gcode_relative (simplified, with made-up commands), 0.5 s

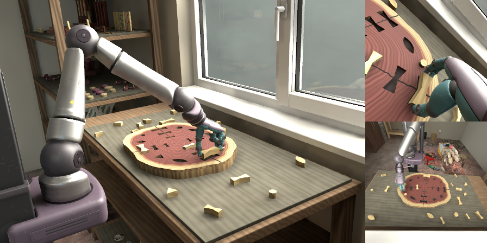R 562 19 77, -1 0 -100, 100 7 -1, 67, tips 15 4 124, 24 86 125, 6 86 125, -10 42 56, -22 42 51. Base. Camera -94 -978 582, 46 83 -31, 86 -50 -6

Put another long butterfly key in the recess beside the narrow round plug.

G91 G1 X0.6 Y-1.5 Z-2.4 A-0.1 B-0.2 C0.3 S51.7
